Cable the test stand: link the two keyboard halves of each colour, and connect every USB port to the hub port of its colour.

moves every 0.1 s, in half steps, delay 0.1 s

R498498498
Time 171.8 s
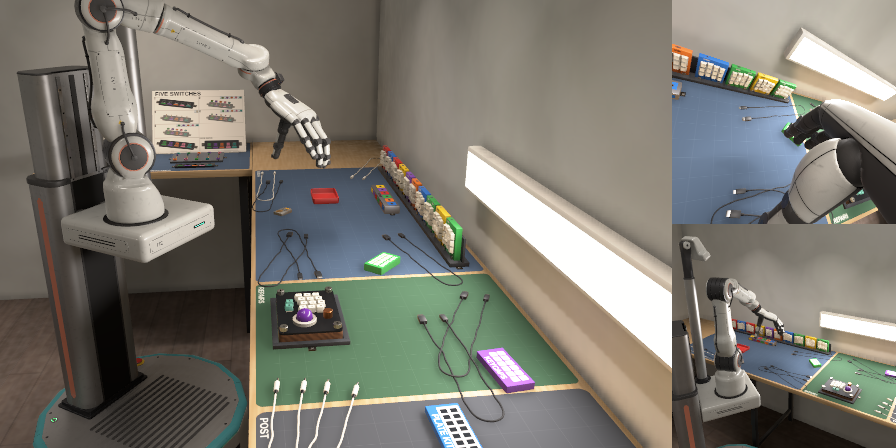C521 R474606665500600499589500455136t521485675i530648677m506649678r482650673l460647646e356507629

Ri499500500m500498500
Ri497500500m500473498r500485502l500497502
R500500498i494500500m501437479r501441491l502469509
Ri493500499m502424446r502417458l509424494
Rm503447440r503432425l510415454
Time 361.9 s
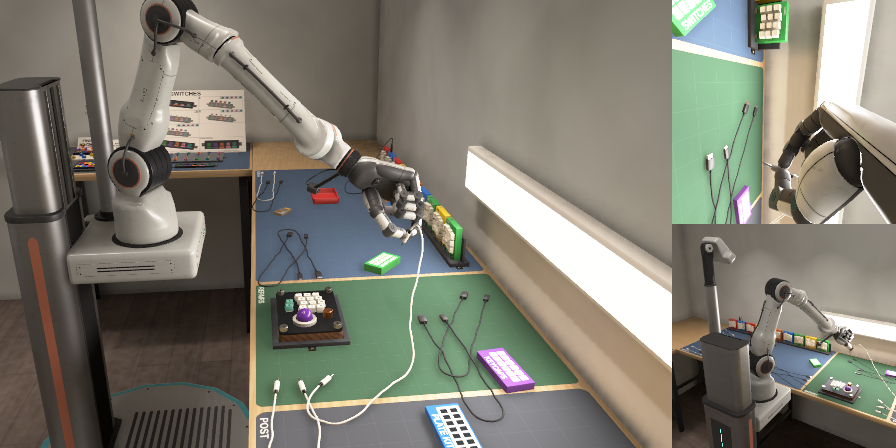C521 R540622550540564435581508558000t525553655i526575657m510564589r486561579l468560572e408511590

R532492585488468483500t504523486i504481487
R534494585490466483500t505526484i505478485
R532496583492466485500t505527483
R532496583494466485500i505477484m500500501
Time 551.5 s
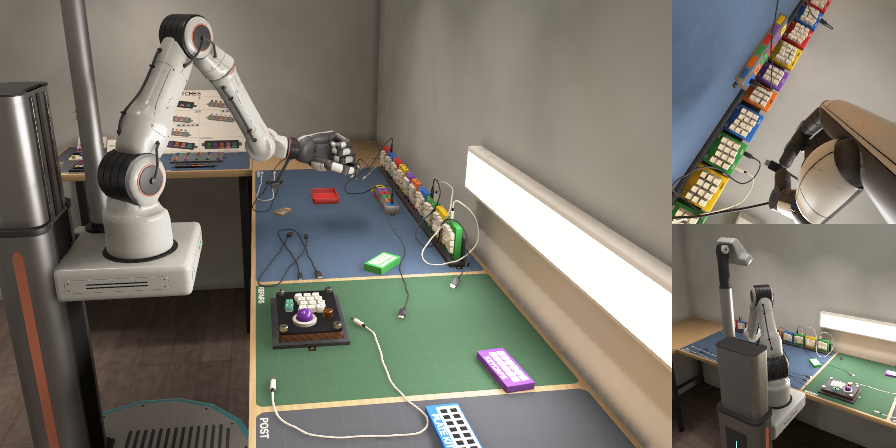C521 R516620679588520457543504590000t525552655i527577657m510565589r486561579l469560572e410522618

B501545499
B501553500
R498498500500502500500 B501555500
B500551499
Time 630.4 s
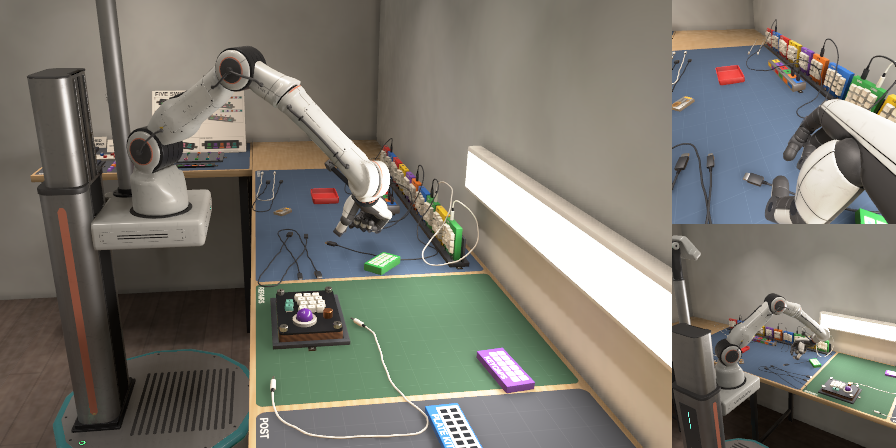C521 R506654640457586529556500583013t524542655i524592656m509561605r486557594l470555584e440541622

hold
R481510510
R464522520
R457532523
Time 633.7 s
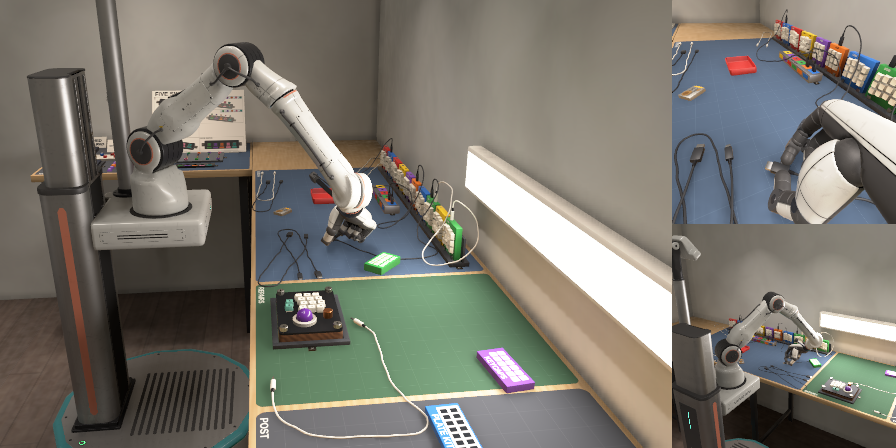C521 R496663645458586528555500583001t525551654i526582656m509564590r485561580l469559573e439538624

R505440528487498494500r500499502l501499502
R508434545477500493500t500503499i500497499l501500501
R512436563471504491500t501504498i501496498m500501499r500501499l500500499
R513448573467508492500t501505498m500501498r500501497l500501498
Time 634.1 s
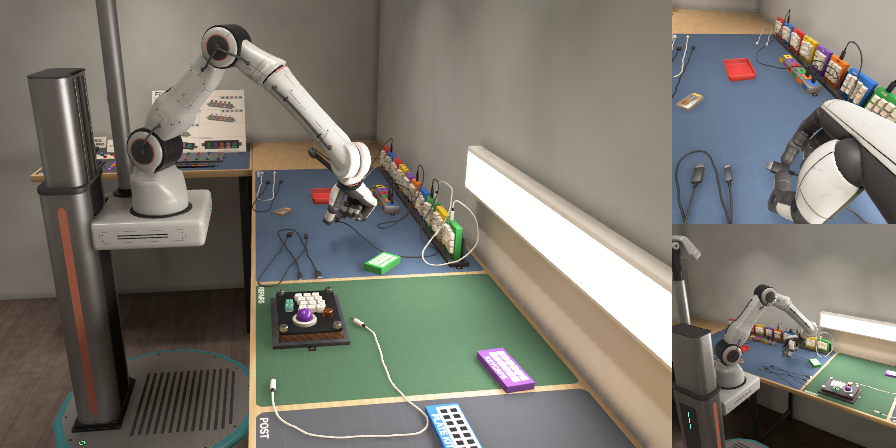C521 R498650652462591517555507583001t524551654i526582656m509563592r486560583l469558575e431528631

R516456581467510490500i501495497m500501498r500501497
R517460589468514486500t501506498i501494497m500500498
R518466595474518481500
R518470599481522476500
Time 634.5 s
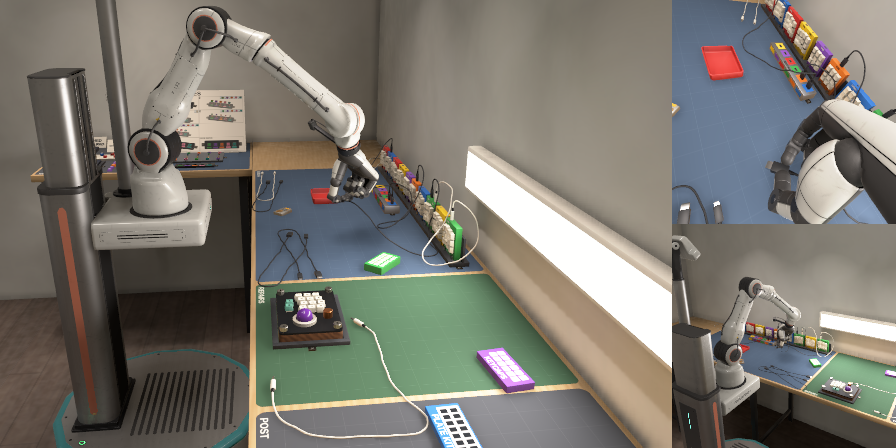C521 R502642669470595497564522574001t525551654i526582656m509564590r486561580l469559573e418518645

R520474600489524473500
R520478600493524473500
R520484600501524472500
R521486602509526471500
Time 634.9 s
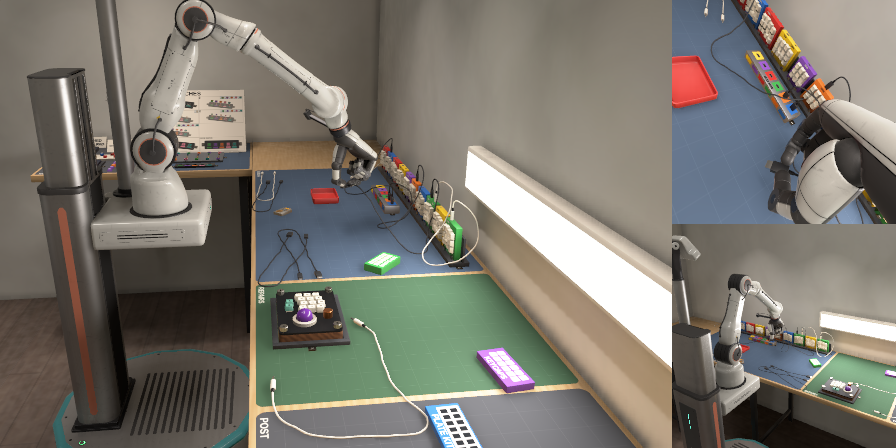C521 R509637691487599491579515559001t525551654i526582656m509564589r486561580l469559573e408513654

R520492598515524472500
R519494592517520474500
R515498571516516482500
R510498545513510488500
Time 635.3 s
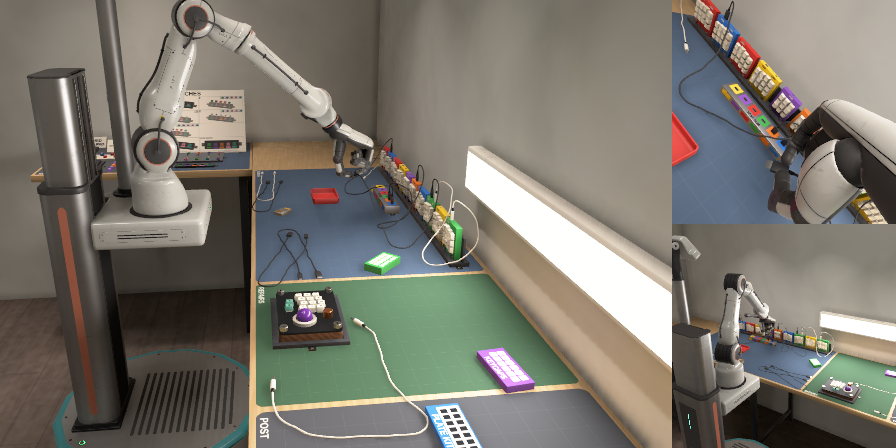C521 R514635713505600501589495545001t525551654i526582656m509564589r486561580l469559573e405513660

R508500533511508491500
R506500534511506493500i501495498r500501499
R506500534511506493500t501503499i500497499
R506498535511506493500i500498499m500500501r500500501l501500501
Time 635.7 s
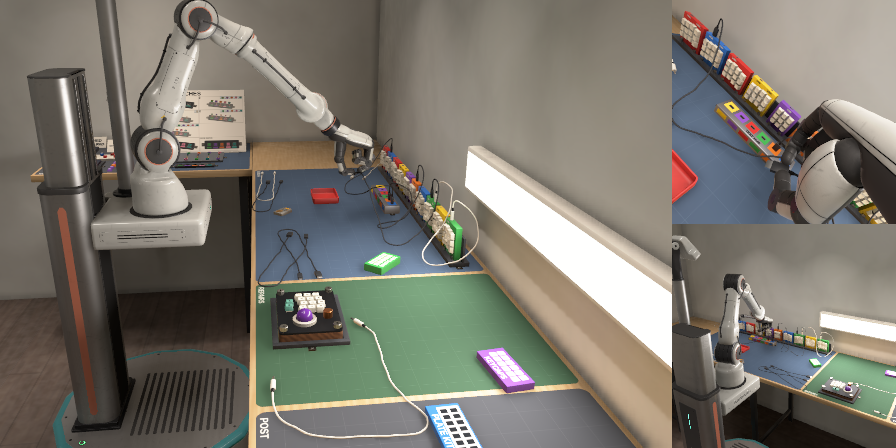C521 R517636721512599509591486539001t525551654i526582656m509564589r486561580l469559573e406513662

R508500545515506492500m500500503r500499502l501499502
R510502553519508490500m500499503r500499502
R513504557523508489500i500497499
R518508566527508489500t500504498i500496498
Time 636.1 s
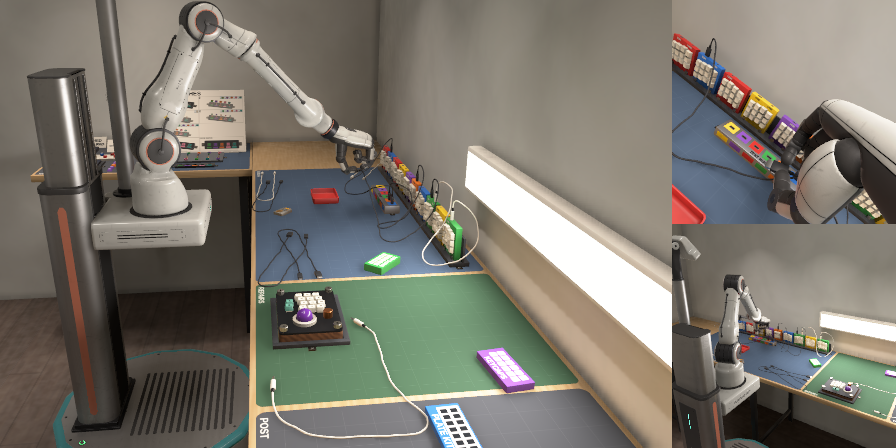C521 R520636732519596519592476532001t525551654i526582656m509563592r486560582l469558574e409515666

R522514578533508488500t500505498i501495498m500501498r499501499l500501499
R522520582537506489500r499501498
R524526582539504491500t501506497i501494497m500501498l500501498
R526538579538504495500
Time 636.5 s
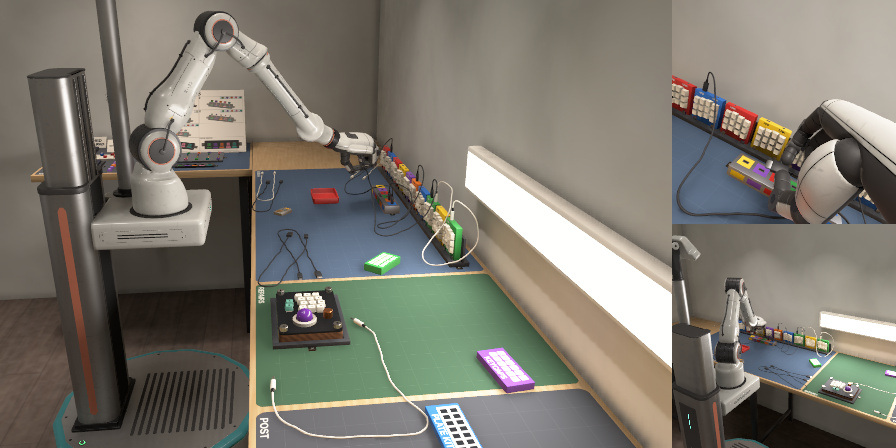C521 R525640750527588540591463520001t525551654i526582656m509564590r485561581l469559573e417521674

R527550573536502498500t501507497m500500499r500500499
R525552555522500497500
R518550536
R512538519502500500500
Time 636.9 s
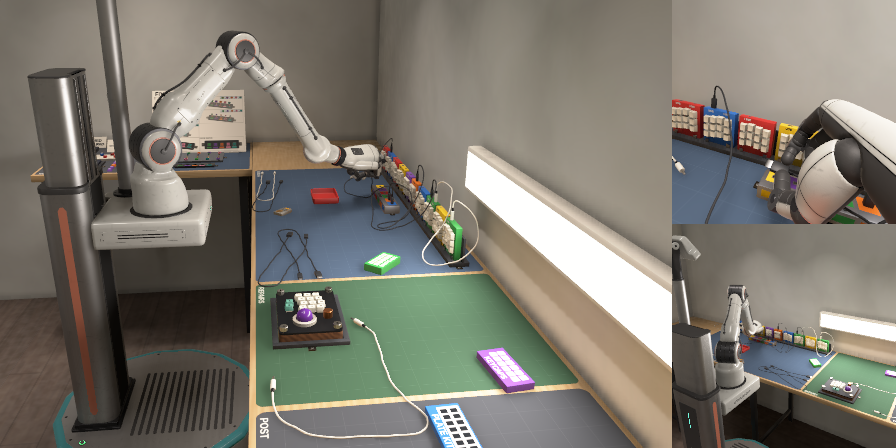C521 R531650766528578556591459512001t525551654i526582656m509564589r485561580l468559572e429534684

R507530505
R504514500
R502504498t501505498i501496498r500501499
Rt500503499i500497499r500501500
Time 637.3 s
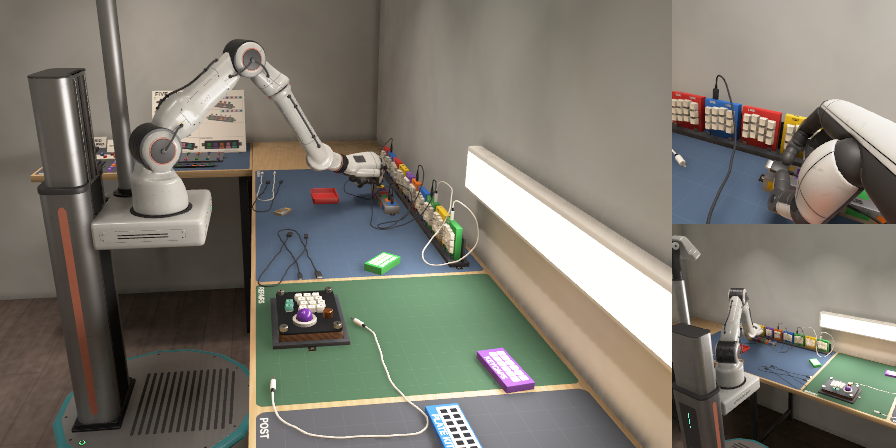C521 R532656768527578557591460511001t525551654i526582656m509564589r485561580l468559572e433540687

Rm500500502r500499502l501499502
Rm500499503
Rm500499503r500499502l501499502
R498498496
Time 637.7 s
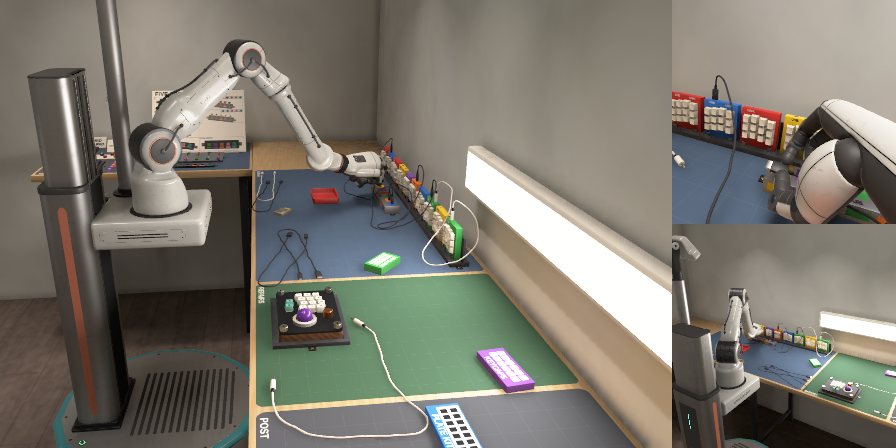C521 R532656768528578557591460511000t525551655i526582657m509563592r486560582l469558574e433540688

R498496496
hold
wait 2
R498506498m500500501r500500501l501500501
R498516500500498500500i500498499m500500502r500499502l501499502
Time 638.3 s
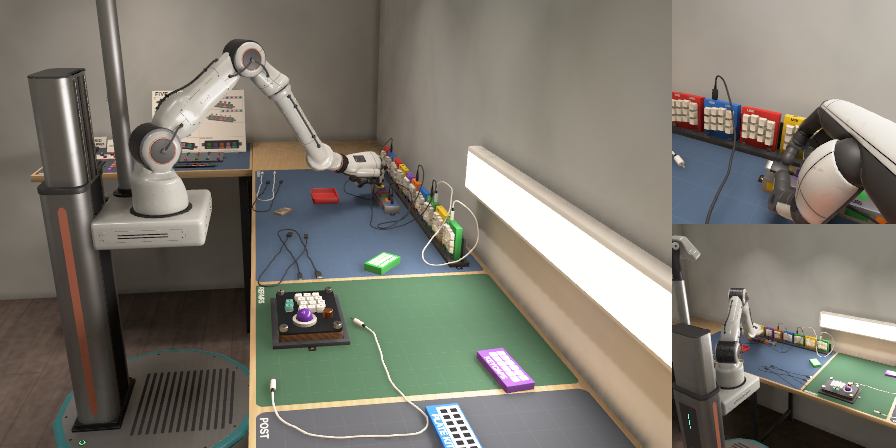C521 R532656768528578556591459511000t525551655i526582657m509563593r486560582l469558575e433540687

R496520500t500502499m500500503r500499502
R498518500500498500500r500499502l501499502
R498516500
R498514498m500500501
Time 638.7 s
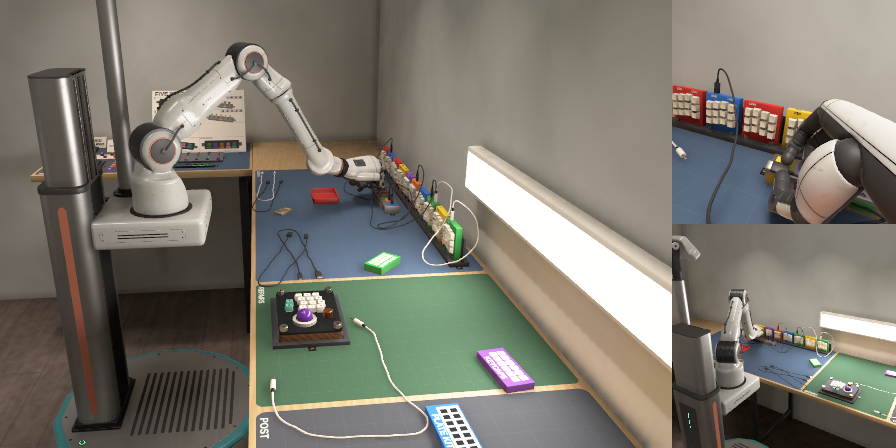C521 R532660769527578557591460513000t525551654i526582657m509563595r486559585l470557577e434543688

R498512496
R498510496
R502508498
R506506499
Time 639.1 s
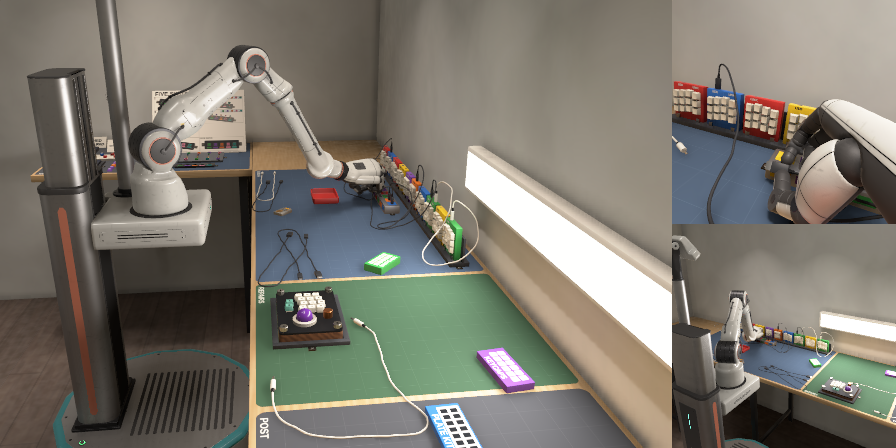C521 R532662769527578557590459513000t525551654i526582656m509562596r486559585l470557577e435544689

R510506499t501503499
R512504499
R512504499506498501500t501505498m500500499r500500499l500501499
R512504499512496503500t500505498i500501502
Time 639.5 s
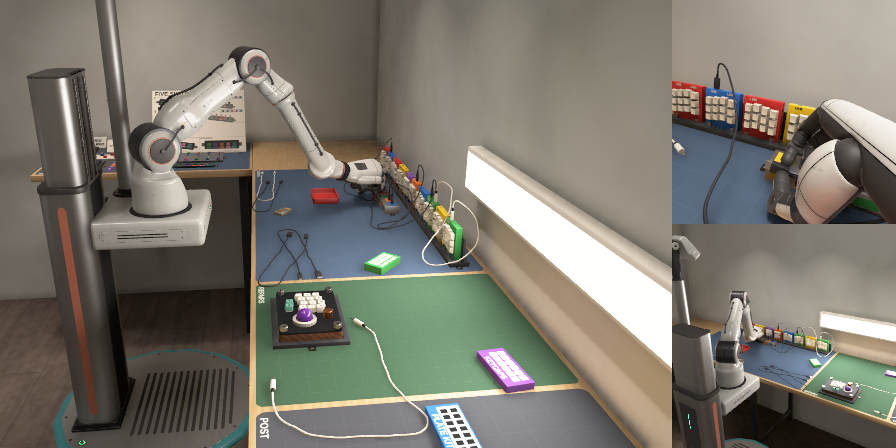C521 R533663769527578557590459513000t525549655i526578653m509562596r486559585l470557577e436545689

R512504499514494502500m500500498r500501498
R510504499514494502500
R502502498
R496498498504498502500i499502502
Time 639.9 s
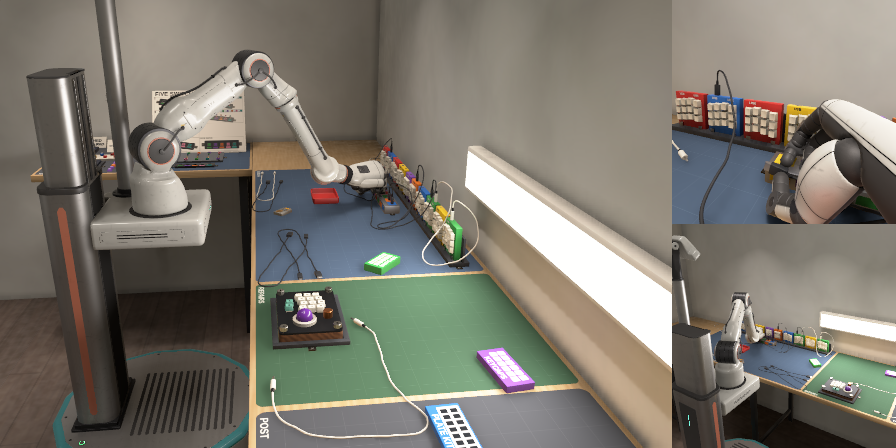C521 R534663769524573565590459513002t526547655i527577653m510562594r486560584l469558576e439548688

R492494499t499506498
R494488497
R496488498
Rt500503499
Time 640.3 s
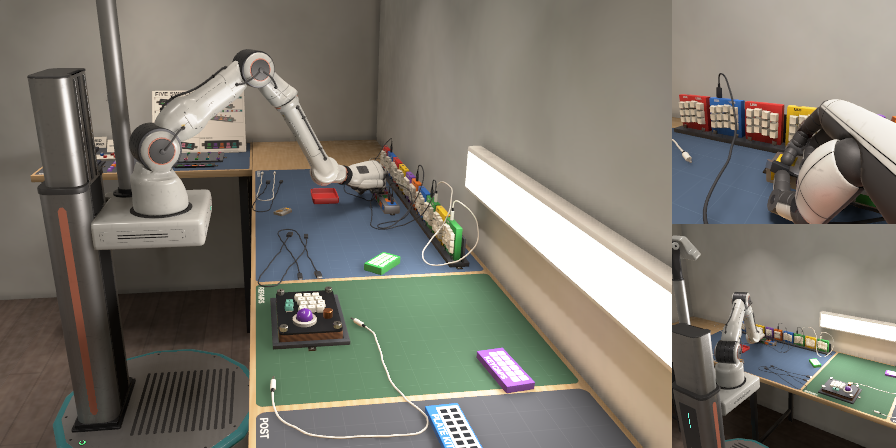C521 R533662769523572566590459513000t525550654i526580655m510562594r486560584l469558576e439547687

Rt500502500m499500501r500499501
Rm499500502l501500501
R498496498t500503499i500499500r500499502
R498490496t501505498i501496499m500500501r499500500
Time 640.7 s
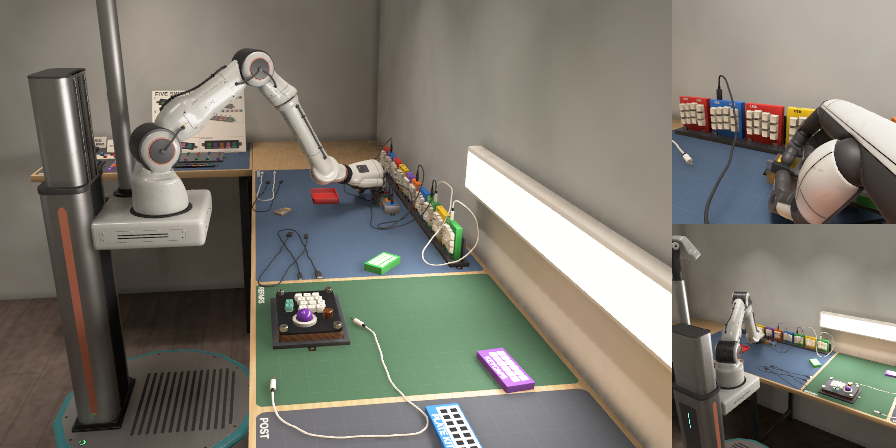C521 R533661769523572566591460513000t525551655i526580655m509562595r486559585l470558577e438547687

R496484497t501508497i501493497m500501498r499501498l500500499
R494482499t501507497m500501496r500501496l500501497
R492484499t501508497i501493497
R496488498m500501497r500501497l500501497
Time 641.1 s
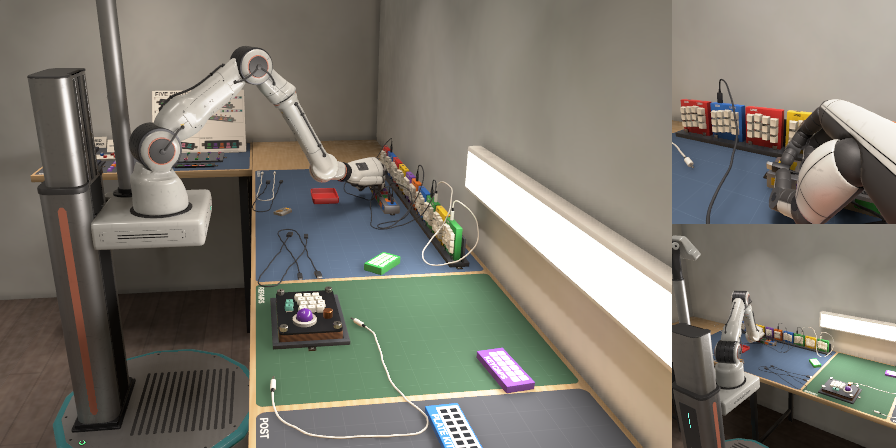C521 R532659769523572566591460513000t525553654i526578655m509563593r486559583l469558576e437545686

Rm500501498r499502498l500501498
Rm500501498r499502498
R498498498
R498496496t502509496i502492496r500500499
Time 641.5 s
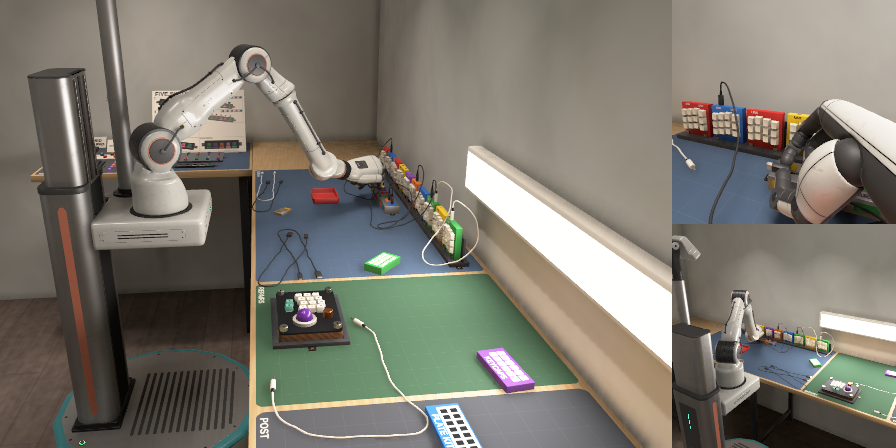C521 R532658769523572566591460513000t524553654i526578655m509564590r485561580l469559573e437544686

R495480495498500500500t502513494i502489494
R495464493494502501500i502488494
R497456488484506500500t503516492i503485492
R498462484472508499500t503515493i503487493
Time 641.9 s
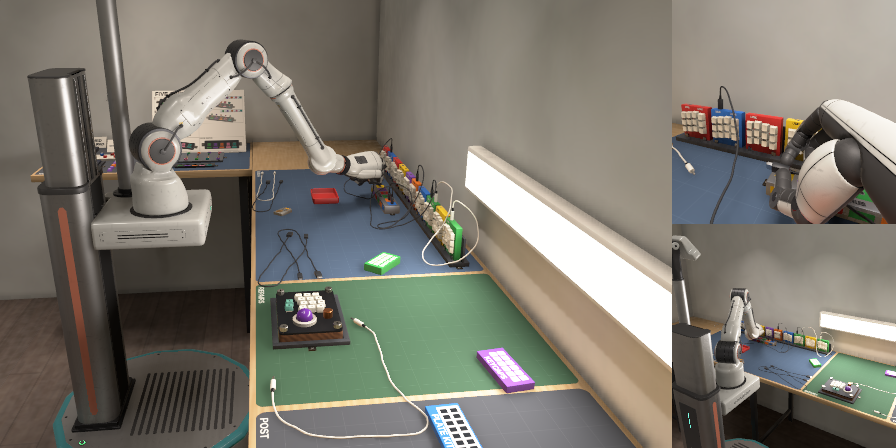C521 R531653768523574563591460513000t524554654i526578655m509564589r485561580l469559572e434540685

R500468484468508498500
R500476484468508498500t503517491i499484490
R500480486468508500500t504520489i501481488
R500484486472508501500t504523487i502479486
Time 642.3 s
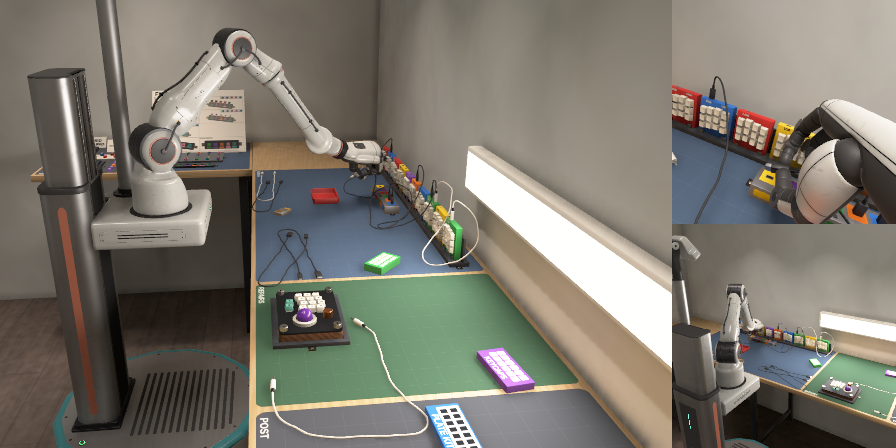C521 R532648764527586543591463517000t524554654i528578656m509564589r486561580l469559572e427533684

R501488488476506499500t505526485i504476484
R503490488476506499500t506529482i505474481
R503490488476506499500
R501490488476506499500
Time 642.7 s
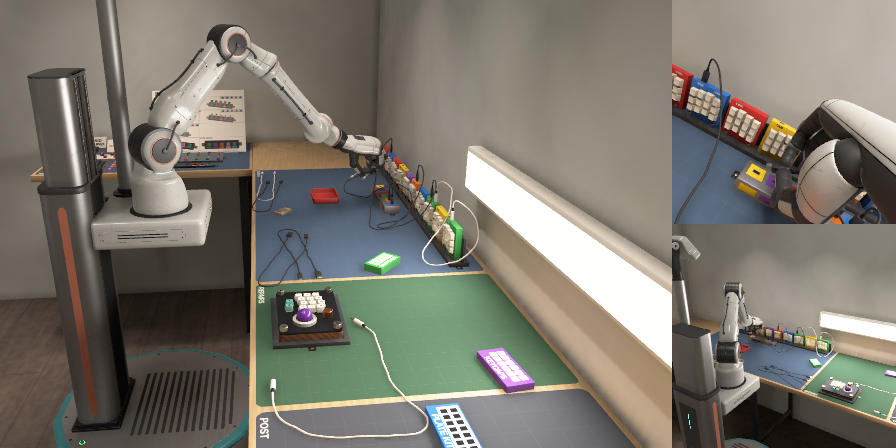C521 R533646760529592525592466519000t524554655i526578656m509564589r486561580l469559572e423530685

R502490486474506499500
R504490483472506499500
R504492483470508500500
R504494481466510500500
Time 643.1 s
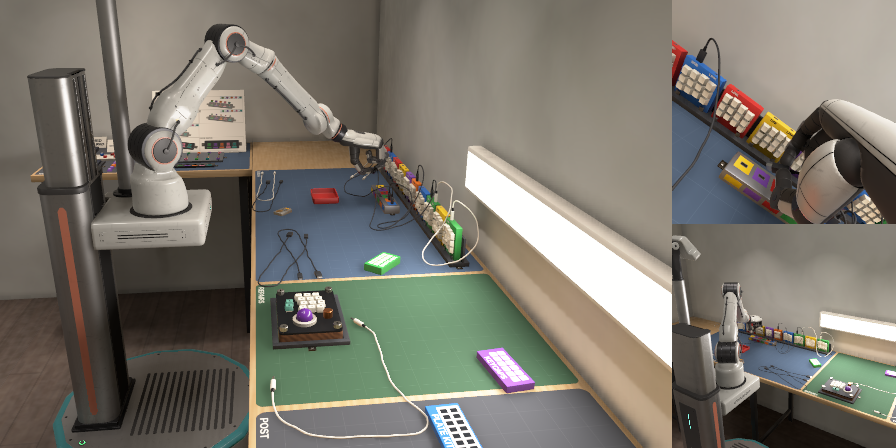C521 R534644757530595506593469521000t524554655i526578656m509564589r486561580l469559572e421530687

R504494481464510500500
R504496481464508500500
R506496481464508498500
R506496481464510498500
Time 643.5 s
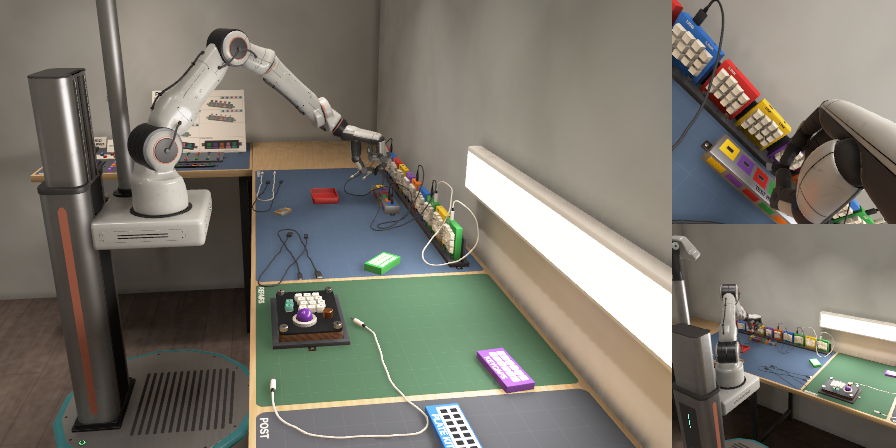C521 R535643752530593480594475522000t524554655i526578656m509564589r486561580l469559572e421533691

R506498481464510498500
R508498483464508498500
R508500483464508498500
R508502481464510498500
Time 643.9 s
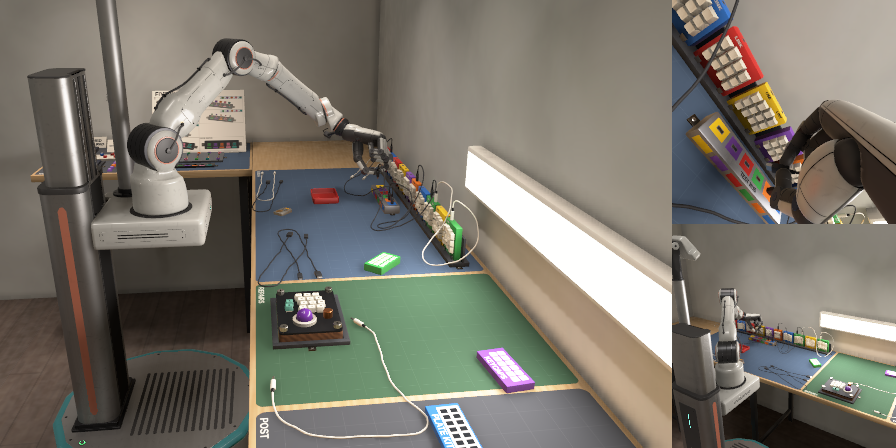C521 R537642747528584454596480521000t524554655i526578656m509564589r486561580l469559572e424540698

R508506483464510498500
R510506485464508498500
R512510482464508498500
R512514482466508498500
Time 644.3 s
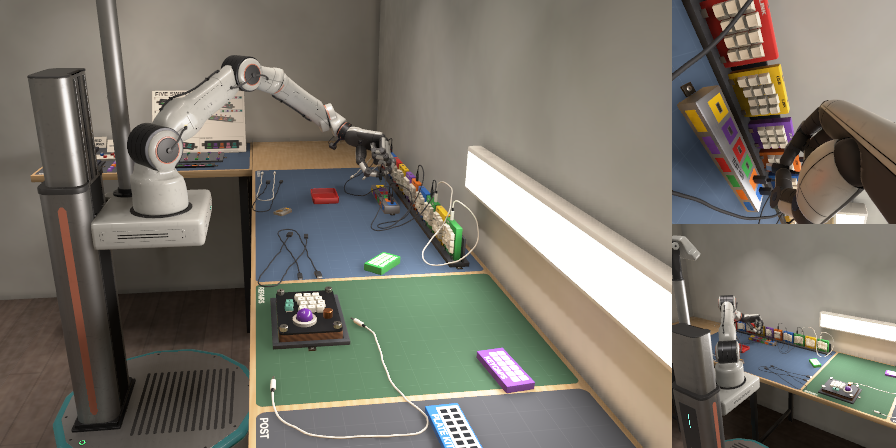C521 R539643742524568431597485519000t524554655i526578656m509564589r486561580l469559572e428553706

R512522484470508500500
R512530486476506499500
R513530490486502498500
R509526493t507528483i506475482
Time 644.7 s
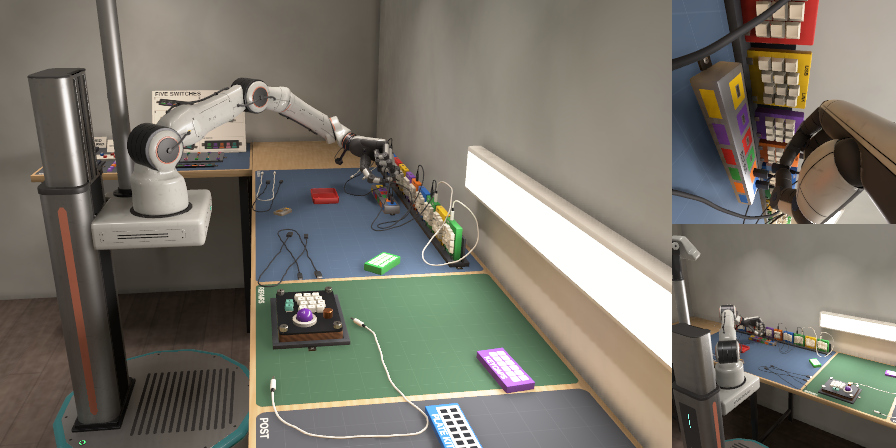C521 R542648738520553418598489517000t524554655i526578656m509564589r486561580l469559572e432570712

R503512496t507524486i505478485m500500498r500501498l500501499
R500504498t506520489i504481488m500501496r500501497l500501497
Rt504516491i503486491
Rt503513493i502489493m500500499r500501499l501500499
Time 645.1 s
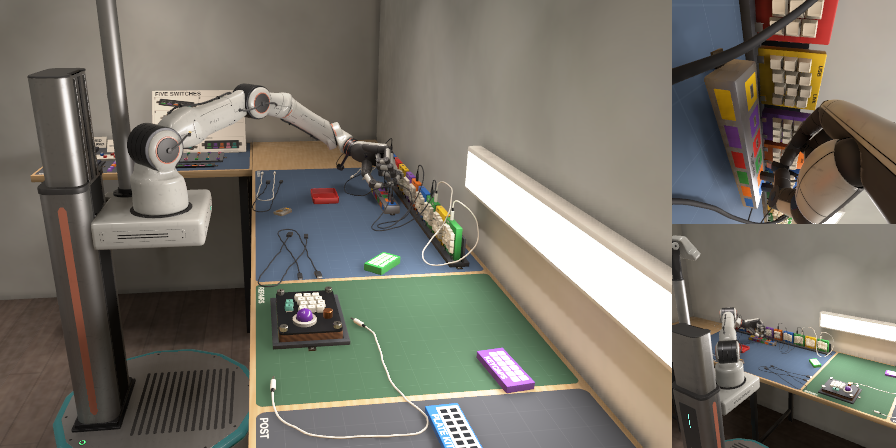C521 R543651738521552417598488517000t526554655i526577656m509565586r486562578l468560570e433574712

Rm500499502l501500501
Rr500500501
hold
R500500498498500502500
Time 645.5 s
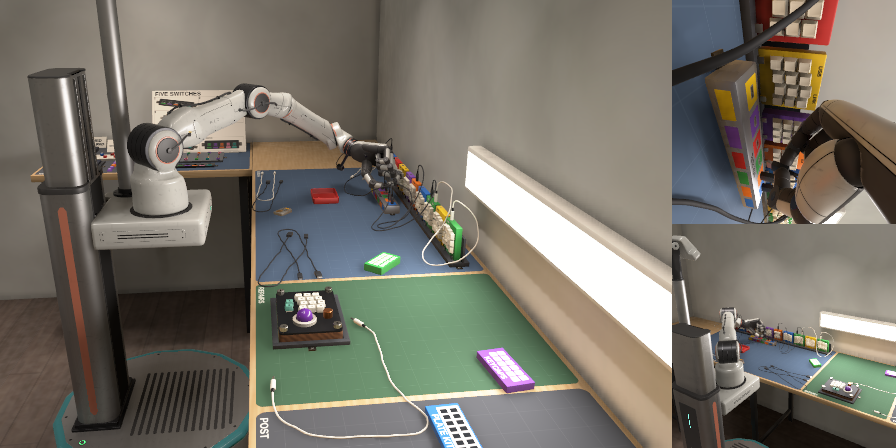C521 R543651738521552417598488517000t526553655i526578655m509564587r486562578l468560571e433574712

R504508498493500511500m500500501r499500501l501499501
R508516497492500515500
R506514497493500511500t503515492i503487492
R502506498t503519490i503484490
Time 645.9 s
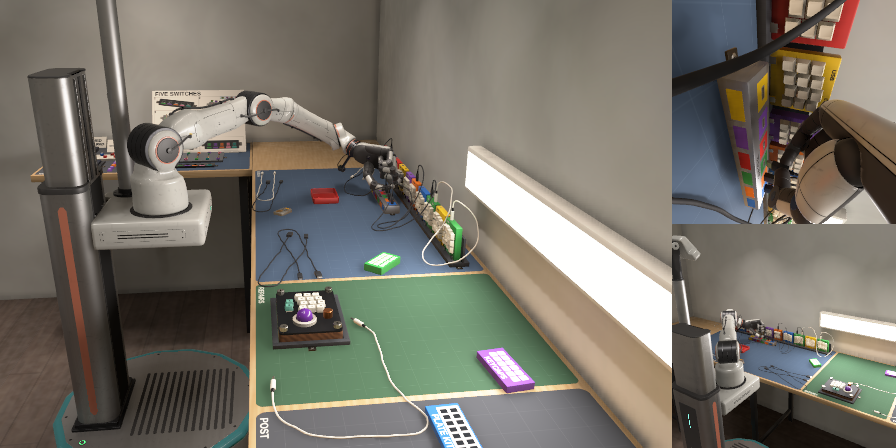C521 R544654738517550415598496518000t526553655i526578655m509564588r485562579l469560572e434580713

R501502494t504522488i504481488
Rt503519490i502482489
R497502494t503521489i501480487
R503498492t505524486i504478485
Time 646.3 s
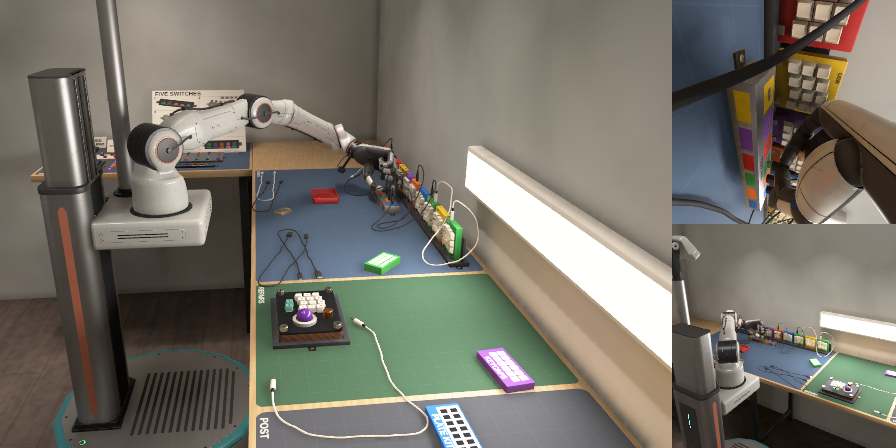C521 R544654738517549414598497518000t525554655i526578655m509564588r485562579l469560572e435582713

R503500494502506500500t506527483i506476483
R501500494t506529482i506474482
R501502494500500500500i505475482
R499500492502494500500
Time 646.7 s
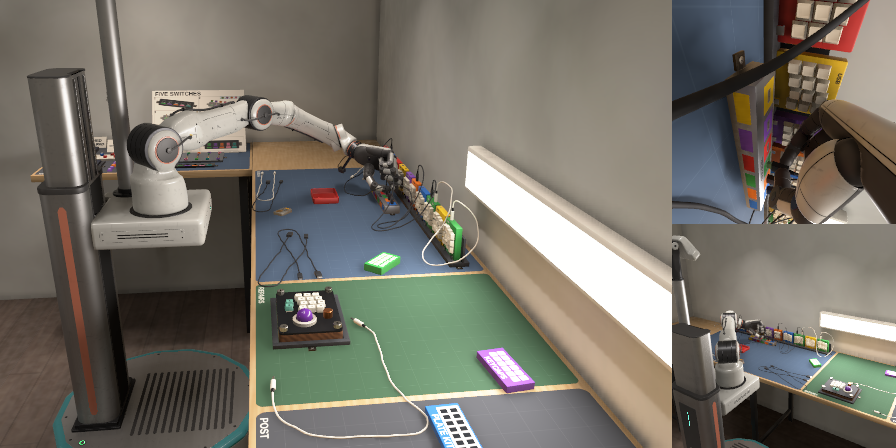C521 R544654739517549414598497518000t525554655i526578655m509564588r485562579l469560572e435583713

R499502492502500500500
R499502494500506500500
R499504494500506500500
R499502494
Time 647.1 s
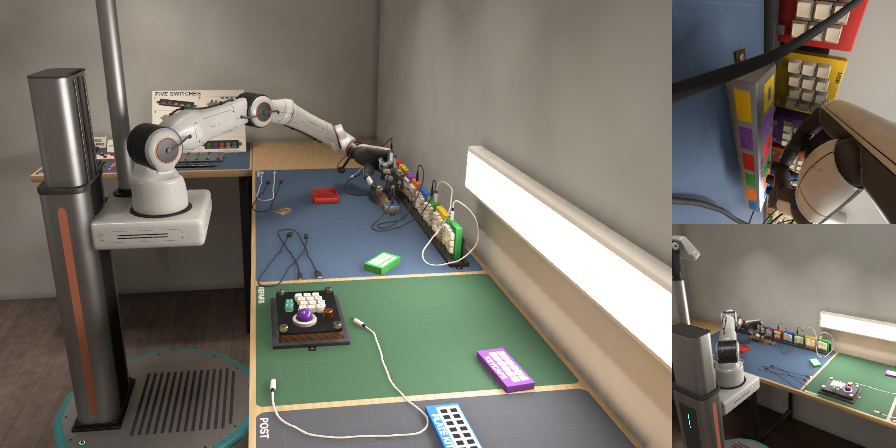C521 R544654738518549415598497519000t526554655i527578655m509564588r485562579l469560572e435581713

hold
hold
R501506492504502502500
R499510490508502501500
hold
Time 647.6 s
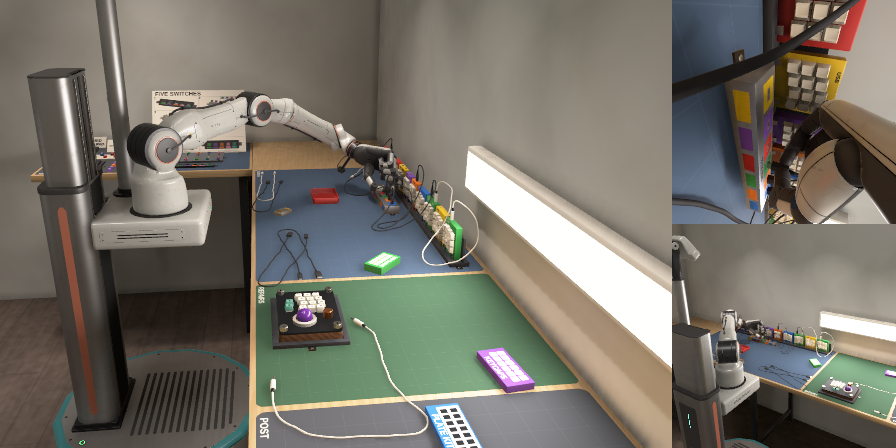C521 R544655738518551416598496519000t525554655i527578655m509564588r485562579l469560572e435581713

R499510492
hold
hold
R501514492
R501520492
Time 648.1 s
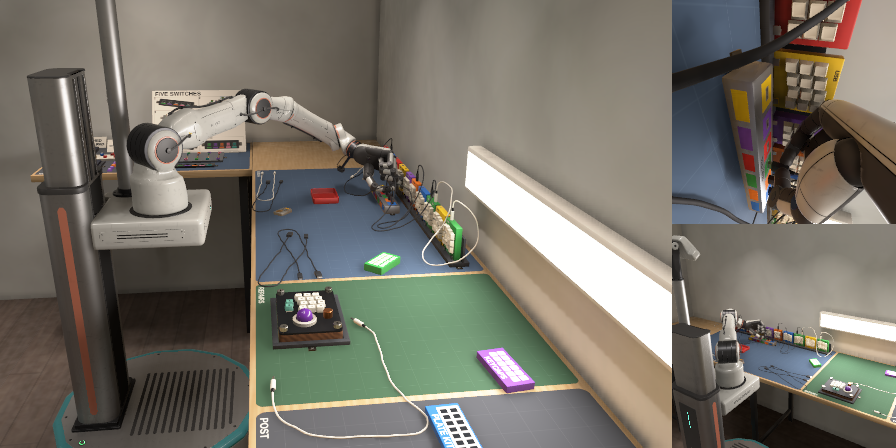C521 R544655738519552417598496519000t525554655i527578655m509564588r485562579l469560572e434578712

R501526492502504504500t504530481
R501530492
hold
hold
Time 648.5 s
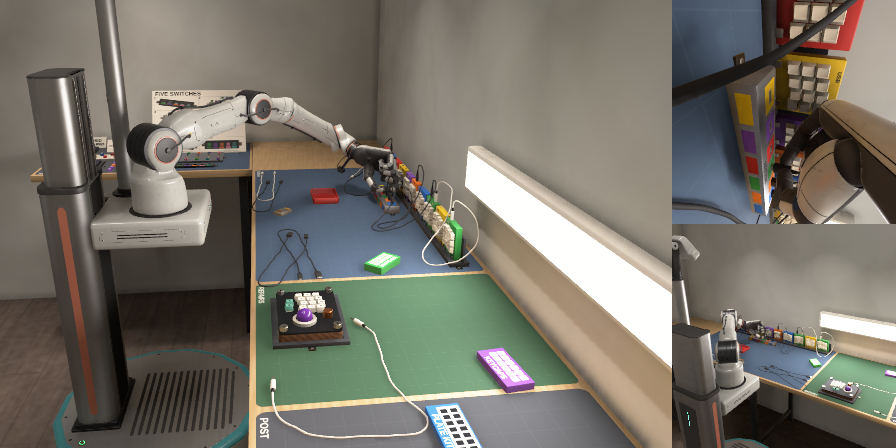C521 R544657739519553417598496520000t522555654i527578656m509564588r485562579l469560572e435579712

hold
hold
R499508490
R499502490
R499498490
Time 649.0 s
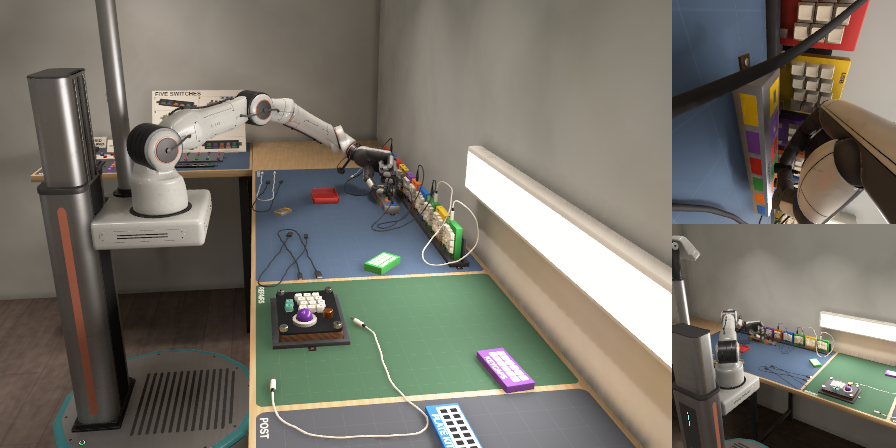C521 R544657739519553417598496520000t522554654i527578656m509564588r485562579l469560572e435580712

R499496490
hold
R499496490
hold
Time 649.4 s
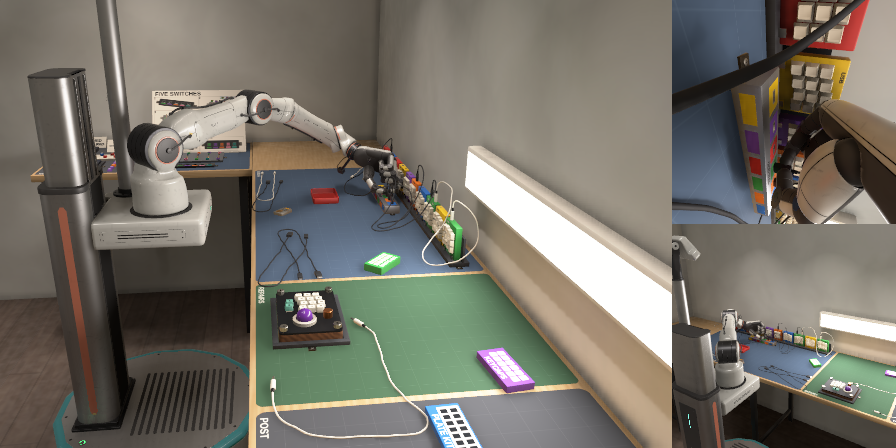C521 R544657739518553417598496520000t522554655i527578656m509564588r485562579l469560572e435579712

hold
R499494494
R500494496
R500492498
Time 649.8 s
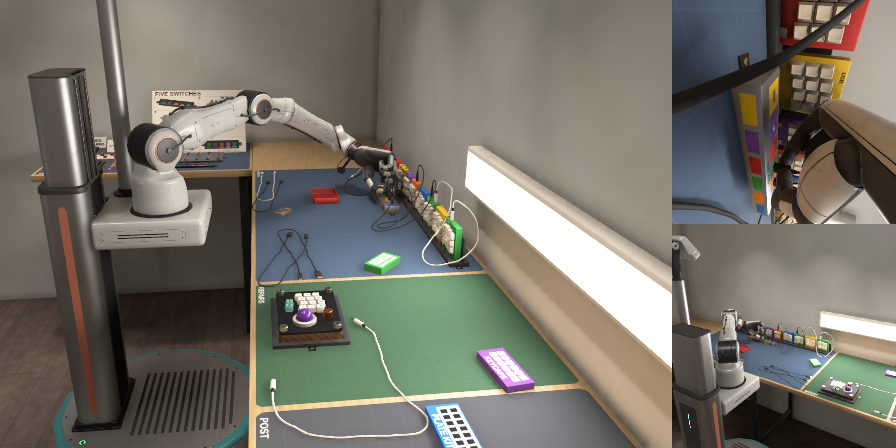C521 R544657739518553417598497519000t523554655i527578656m509564588r485562579l469560572e435579712

hold
hold
R498494496500496500500t505523487i504480487
R495496495500488500500t501508496i501493496
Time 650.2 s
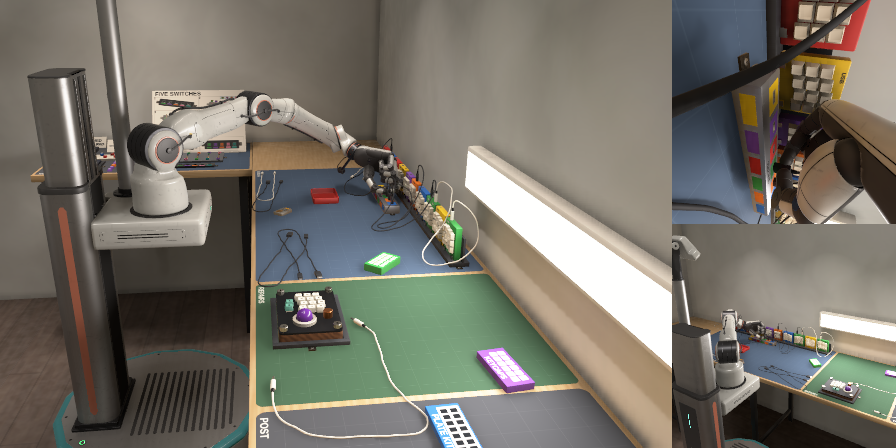C521 R544657739518553417598497519000t523554655i527578656m509564588r485562579l469560572e435580712

R495496495500486500500t500499500i501500500l500500501
R495498495500484500500t500498500i501501500l500500501
R496498497500486502500t500498500i500501500l501500500
R496498497502490502500t500498500i500501499l501500499
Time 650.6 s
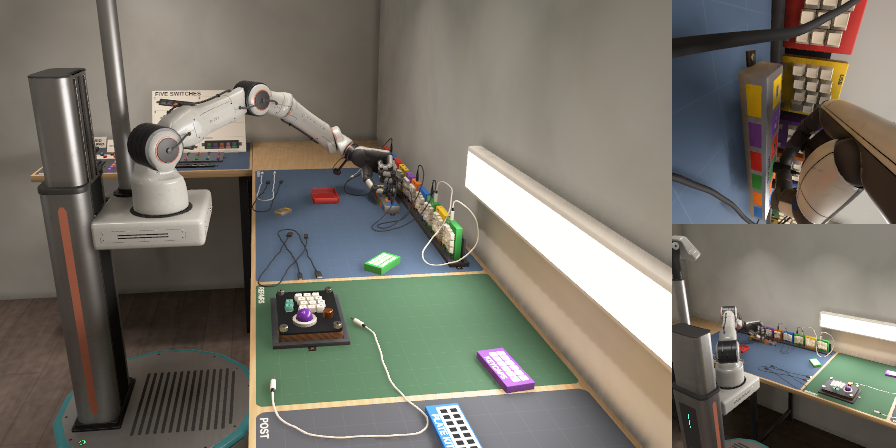C521 R544657739527552419595497530000t523553655i527580657m509564588r485562579l468560572e433571711

R494498503502494500500t500496500i500502499
R490494513t500497500i500502499
R483488524i499502500
R477480529m500499503r500499502l500499502
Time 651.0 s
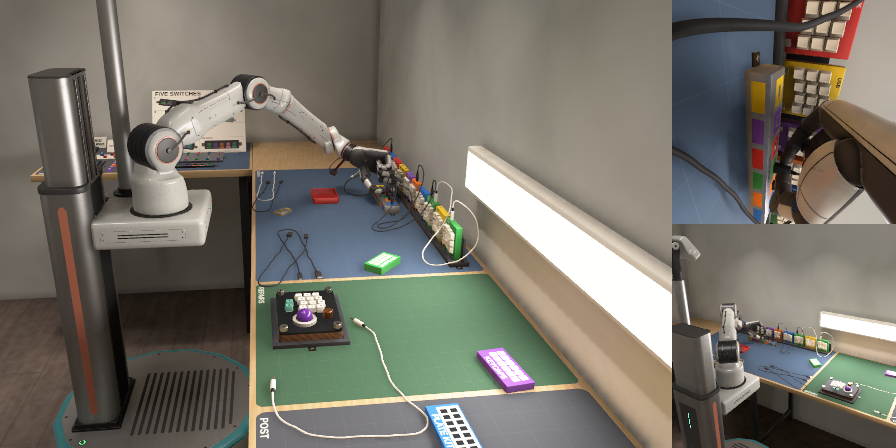C521 R544657740531553421594497535003t523549655i527582656m509564588r485562579l468560571e432567710

R468470538t501500500m500498509r501497505l501496504
R465462545m500497511r501497509l500498505
R475472529m500499510r501499505l501498509
R491490507t501500500m500500503r500499503
